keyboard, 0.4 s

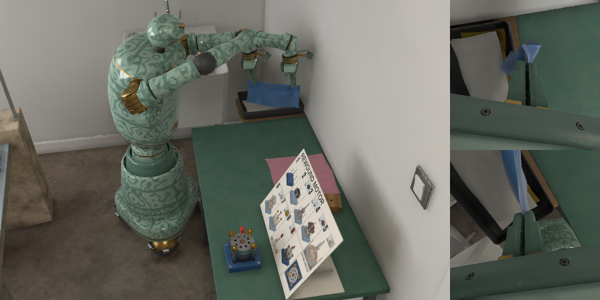R 108 1150 1901, 16 99 -4, -21 0 -98, 2. L 284 1151 1862, 17 98 -4, -22 0 -98, 2. Base. Camera 1335, -2 63 77, 100 2 0

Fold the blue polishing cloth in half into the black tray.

R> a2 r1 w14 i5 q6 z2 L> a2 r1 w32 i5 q6 z2
